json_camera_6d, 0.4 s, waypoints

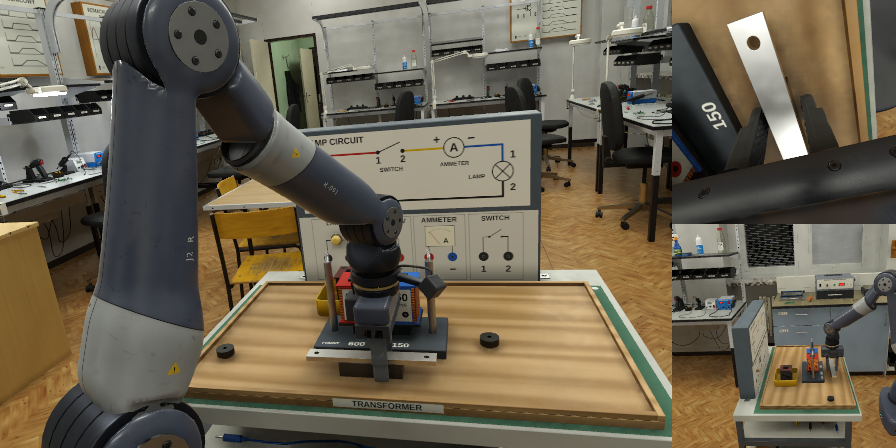R 70 207 737, 10 96 27, -24 29 -93, 33. Camera 1294, -10 -96 -27
{"arm": {"position": [0.070, 0.207, 0.737], "rotation": [0.965, -0.029, -0.260, -0.241, 0.291, -0.926], "gripper": 0.033}}

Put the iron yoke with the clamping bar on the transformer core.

{"arm": {"position": [0.070, 0.206, 0.737], "rotation": [0.965, -0.029, -0.260, -0.241, 0.292, -0.926], "gripper": 0.000}}
